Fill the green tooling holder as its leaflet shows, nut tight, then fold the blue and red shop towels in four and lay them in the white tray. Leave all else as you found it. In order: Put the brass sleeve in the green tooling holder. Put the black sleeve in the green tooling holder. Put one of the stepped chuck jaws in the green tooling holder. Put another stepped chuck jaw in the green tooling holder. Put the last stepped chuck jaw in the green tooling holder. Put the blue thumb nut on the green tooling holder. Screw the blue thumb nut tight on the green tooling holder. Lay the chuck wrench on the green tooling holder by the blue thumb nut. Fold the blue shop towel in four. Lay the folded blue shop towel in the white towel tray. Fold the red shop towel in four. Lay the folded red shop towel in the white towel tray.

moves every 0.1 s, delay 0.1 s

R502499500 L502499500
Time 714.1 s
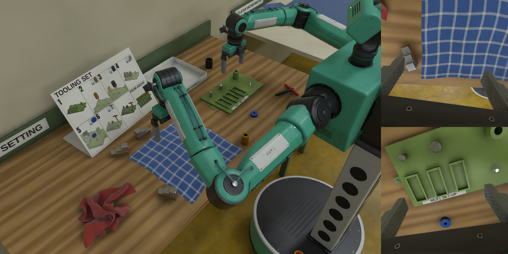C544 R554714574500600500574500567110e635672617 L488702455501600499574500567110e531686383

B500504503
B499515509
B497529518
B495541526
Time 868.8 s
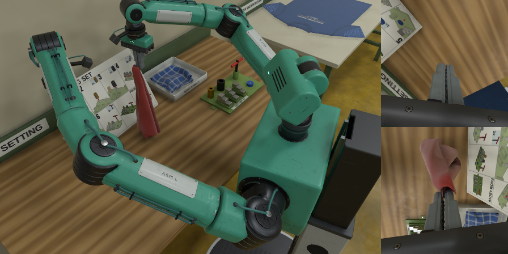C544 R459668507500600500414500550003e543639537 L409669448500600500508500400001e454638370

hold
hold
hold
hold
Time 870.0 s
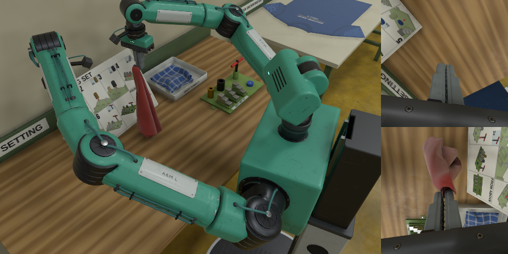C544 R459668507500600500414500550003e543639537 L409669448500600500508500400001e454638370

R512502487 L507508503500497500511
R519506478 L511514505500495500500
R524512472 L514519507500494500508
R525521471e507505507 L515521509500493500500
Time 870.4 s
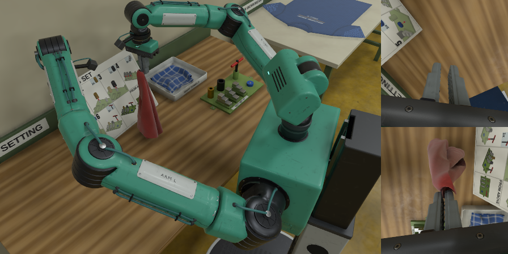C544 R466672498500600500414500550003e546640540 L413675450500600500515500401020e453641369

R523528472e505507507 L515521510501492500509
R522532473e502510507 L515522509501493500500
R521534473e500511506 L515522509500493500508
R521534474 L516522509500493500500
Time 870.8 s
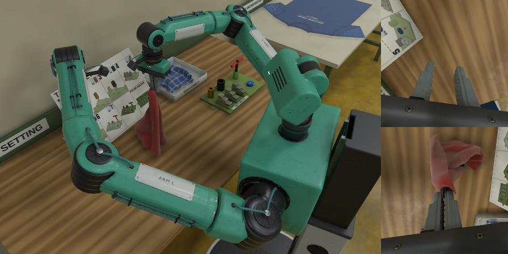C544 R475684488500600500414500550003e548642542 L418684454500600500525500403036e452643368

R521533474 L516522509500493500508
R521533474 L515522509500493500500e499507506
R521534473 L516521510500492500509e500505507
R521534474 L516521510501492500500e498508508
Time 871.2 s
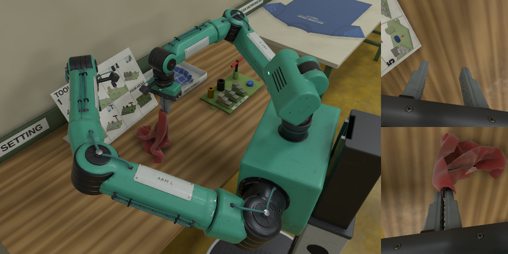C544 R483700476500600500414500550003e547646544 L425694459500600500536500407053e451646369

R521533474 L515522509501493500508e498509507
R520534473 L515522508500493500500
R520534473e486511495 L516521509500493500508
R521534474e485511493 L516522509500493500500
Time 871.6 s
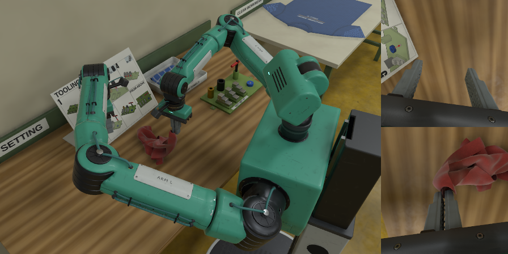C544 R492715465500600501414500550003e542651542 L432704463500600500546500411069e450649371

R521534474e483513492 L516522509500493500509
R521534473e481515491 L515522509500493500500
R521533473e479517488 L515521509501493500508
R521533473e478517485 L515521509501493500500
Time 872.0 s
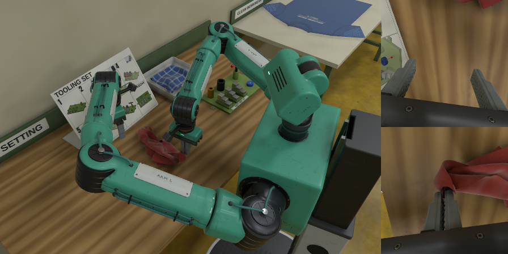C544 R502733452500600501414500550003e532658536 L439716468499600500557500418087e450653376

R520534474e478518484 L515520509500493499503
R520533475499500500500e479519483 L512516507500495499500
R519531475e479521482 L507510504500497500500
R515524480 L504504502
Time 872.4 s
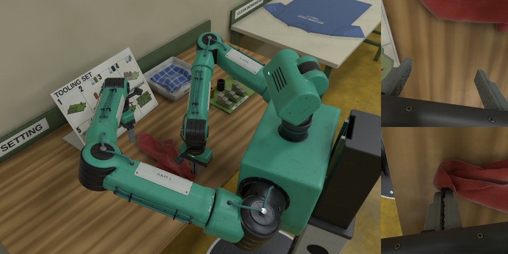C544 R511748441500600500414500550003e522666528 L444723471500600500563500423090e450656379

R511516487 L502500500500499500500
R506507494
hold
hold
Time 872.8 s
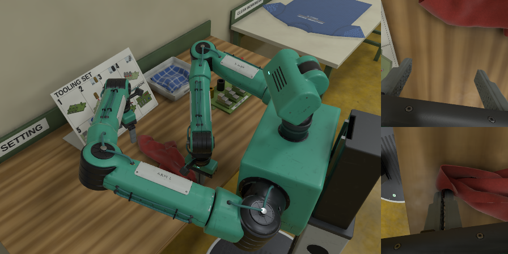C544 R513752438500600500414500550003e519669525 L444723472500600500564500423090e450656379

hold
R502500498500500500523 L507501502500505500500
R503500497 L514502505500511500496
R504499498 L522504509500518501500
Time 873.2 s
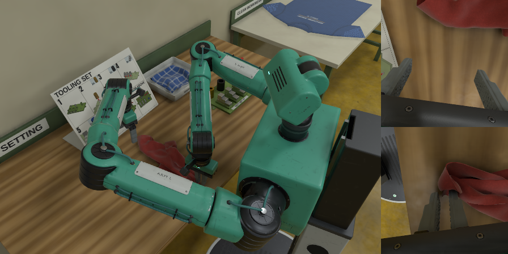C544 R514752437500600500414500550026e519670524 L447724473500600500558499418086e450657381

R503498498500500500503 L529505512500524501497
R502491499500504500500 L533506514500527500500e505504516
R500482500500509500509 L533506514500527500497
R499476500500517500500 L534506514500527500500
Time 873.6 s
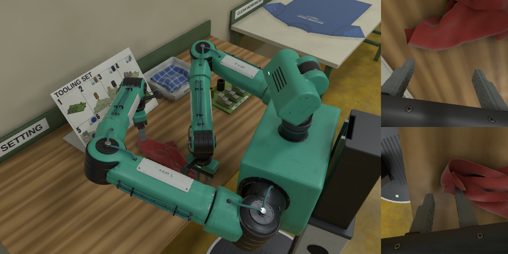C544 R514750437500600500416500554038e519669524 L458726478500600500527500404079e452658385

R498474500500525500506 L533506514500527500497
R499479499500530500500e504486501 L533507513500527500500e507507519
R499486499500532500506e503488500 L531506512500526500500e507505518
R500491499500532500500 L524504509500520500500e506504514
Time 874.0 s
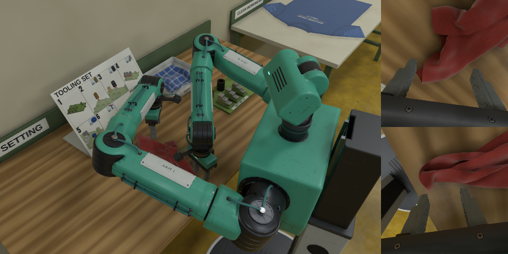C544 R514740437500600500443500582050e521662525 L472730484500600500485500401077e454661393

R500492499500533500506 L516503507500513500500
R500493499500533500500 L508501503500506500500
R499493499500533500506
R499494499500533499500 L501499499501500500500
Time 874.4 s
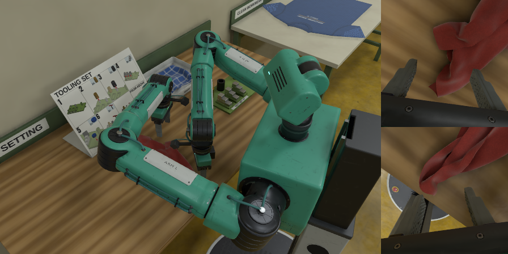C544 R513736437500600500497500600062e522659525 L478731487500600499469499405077e456662398

R500494499500533499506e502493500
R500494499500532500500
R500494499501530500500
R500496500501524500500
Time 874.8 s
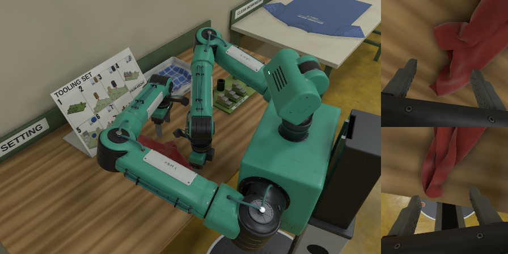C544 R513734437500600500539500592068e522656525 L478731487500600500469500405077e456662398

R500497500500516500500
R501498499500508500500
hold
hold
